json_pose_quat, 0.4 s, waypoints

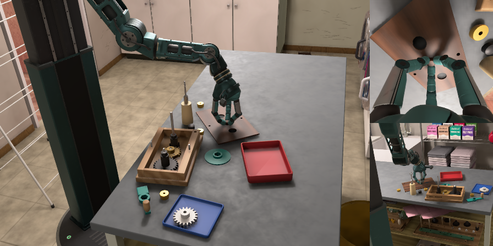R 475 260 24, 0 0 -100, -100 -1 0, 10, tips 0 -13 152, 12 7 152, -12 7 152. Base. Camera 1213 -666 747, -61 59 -52, 73 68 -7
{"arm": {"position": [0.475, 0.260, 0.024], "rotation": [0.001, 0.712, -0.702, 0.001], "gripper": 0.010, "thumb": [0.000, -0.013, 0.152], "index": [0.012, 0.007, 0.152], "middle": [-0.012, 0.007, 0.152]}, "base": [0.000, 0.000, 0.000]}

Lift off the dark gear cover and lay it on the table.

{"arm": {"position": [0.475, 0.260, 0.021], "gripper": 0.020, "thumb": [0.000, 0.010, 0.138], "index": [-0.020, -0.008, 0.128], "middle": [0.021, -0.009, 0.126]}}
